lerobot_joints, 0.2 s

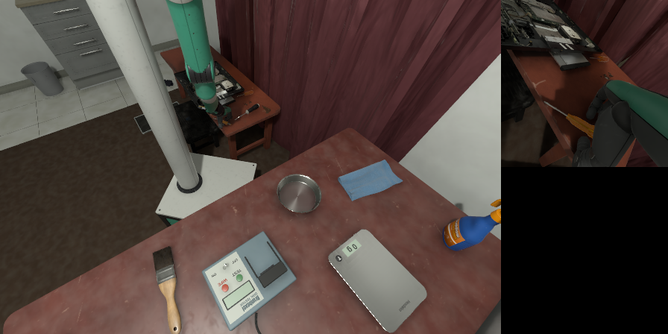R joints -109 8 28 -77 -21 105, 3 395 -1, 0 0 -100, 28 96 0, 22, tips 24 28 133, 25 88 134, 8 55 93. Camera 391 -625 989, -13 58 -81, 98 21 0
{"j1.pos": -108.6, "j2.pos": 8.2, "j3.pos": 28.2, "j4.pos": -76.9, "j5.pos": -20.6, "j6.pos": 105.3, "grip.pos": 19, "thumb_x.pos": 23.9, "thumb_y.pos": 28.5, "thumb_z.pos": 133.0, "index_x.pos": 25.1, "index_y.pos": 87.7, "index_z.pos": 134.4, "middle_x.pos": 8.3, "middle_y.pos": 54.6, "middle_z.pos": 92.9}

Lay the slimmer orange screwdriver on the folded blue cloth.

{"j1.pos": -108.6, "j2.pos": 8.6, "j3.pos": 27.5, "j4.pos": -77.8, "j5.pos": -20.4, "j6.pos": 106.1, "grip.pos": 19, "thumb_x.pos": 24.0, "thumb_y.pos": 28.4, "thumb_z.pos": 133.0, "index_x.pos": 24.7, "index_y.pos": 87.9, "index_z.pos": 134.8, "middle_x.pos": 8.4, "middle_y.pos": 54.4, "middle_z.pos": 93.3}
